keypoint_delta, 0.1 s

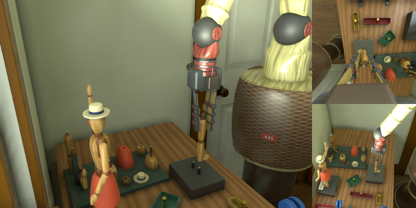R 139 349 730, 0 100 -1, -91 0 -41, 25. Base. Camera 577, 0 36 93, 100 1 0

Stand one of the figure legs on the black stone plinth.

R499520499492499499508499506 B500500500
